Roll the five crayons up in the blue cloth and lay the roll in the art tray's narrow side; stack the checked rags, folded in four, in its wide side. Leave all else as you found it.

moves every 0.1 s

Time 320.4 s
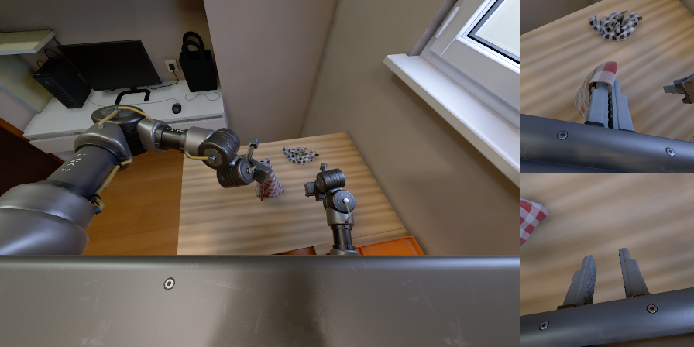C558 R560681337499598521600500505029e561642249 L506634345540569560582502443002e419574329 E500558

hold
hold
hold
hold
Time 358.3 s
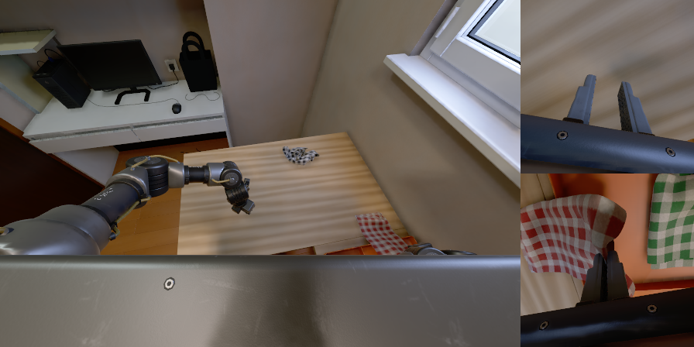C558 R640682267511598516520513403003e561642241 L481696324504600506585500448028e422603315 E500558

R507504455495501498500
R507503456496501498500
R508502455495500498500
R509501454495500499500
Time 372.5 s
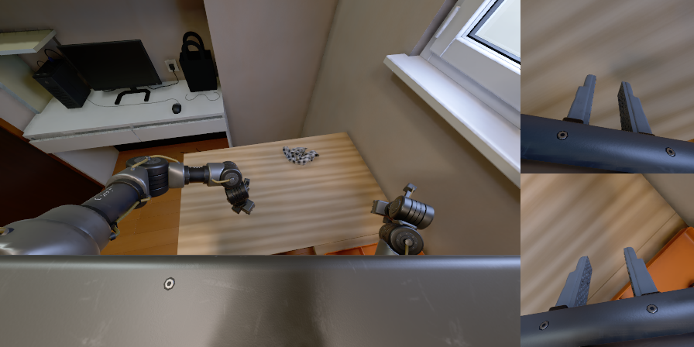C558 R618661311529589534592484464037e571641227 L481696324504600506585500448028e422603315 E500558

R489491522501487495500
R489492521501488495500
R488493521502488494500
R489493521502487494500
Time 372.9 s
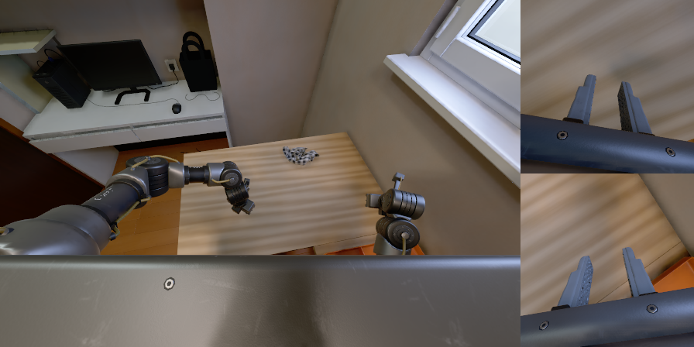C558 R614658319529587540595478478037e575641229 L481696324504600506585500448028e422603315 E500558

R489493520502487495500
R488492521502487495500
R487492521502487494500
R488493520501487494497
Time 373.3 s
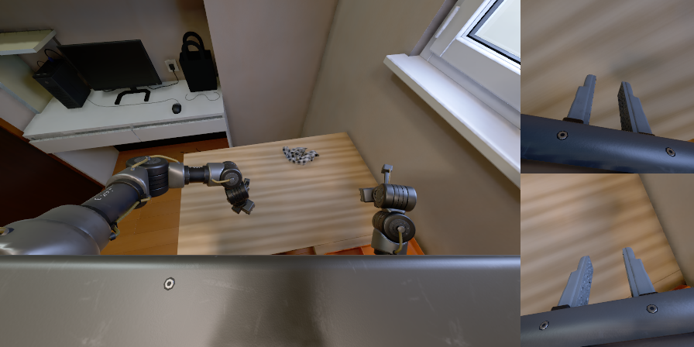C558 R609655328528583548595470497037e577641233 L481696324504600506585500448028e422603315 E500558

R489494520501488494500
R489494520502488495500
R489495519502487495500
R487496519502487495500
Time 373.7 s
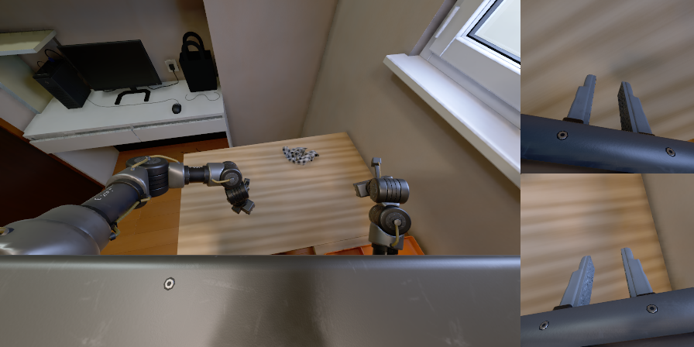C558 R605653336526580554592463511034e576642238 L481696324503600507585500448028e422603315 E500558

R487495520501487494500
R487496519501487494500
R488497519502488494500
R488498518502488494500
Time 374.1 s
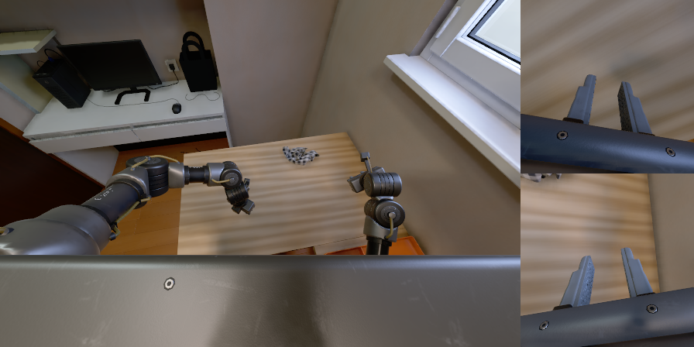C558 R600651344522577560585454528034e576642242 L481696324504600506585500448028e422603315 E500558

R489497519502487494500
R487498519502487495500
R486498520502488493500
R486498521503489492500 L499500500
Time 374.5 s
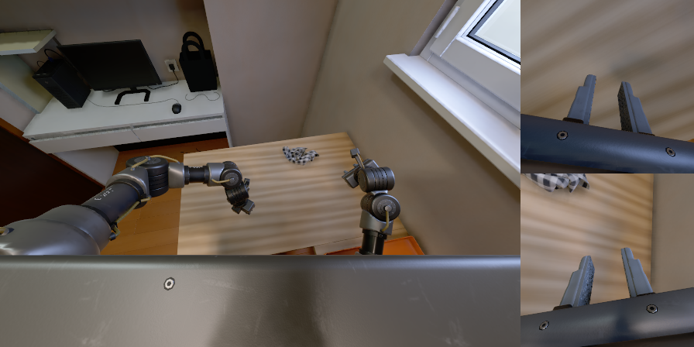C558 R595650352517573566574447541034e576641246 L482696324504600506585500448028e423603315 E500558

R488500520503489491500
R487501521504488491500e540490507
R485501522504487490500
R482501523504487490500
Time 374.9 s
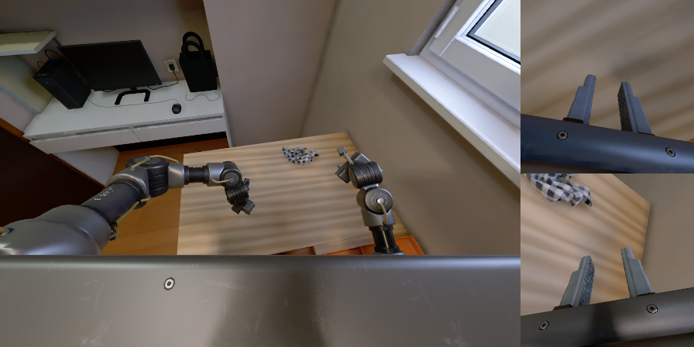C558 R589650360515569571561437548034e593637249 L481696324503600507585501448028e421603315 E500558

R481500523504487490500
R483501522504487490500
R485501522505488491500
R484501522505488491500
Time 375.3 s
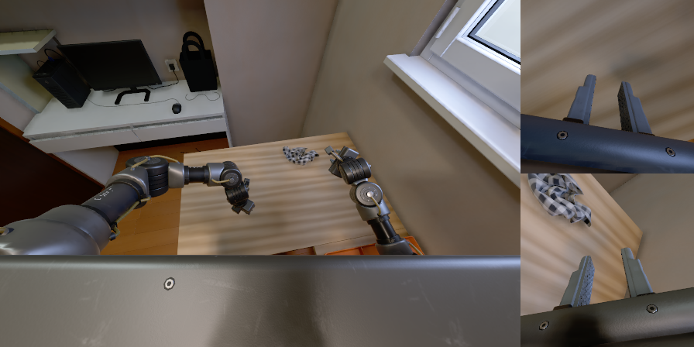C558 R583651369512563577542427553034e600634256 L481696324504600506585500448028e422603315 E500558

R484501521504488490500
R483500521504488490500
R485501519503488491500
R486501517503488492500
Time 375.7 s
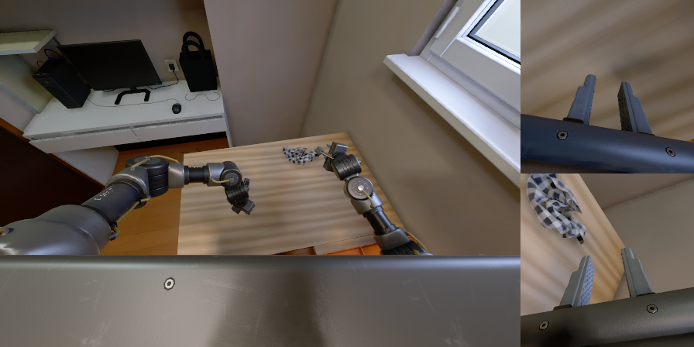C558 R576651379505556582520418554034e602632263 L481696324504600506585500448028e422603315 E500558

R488501515503490492500
R489501514503490492500
R490500512503491493500
R492500509503491494500
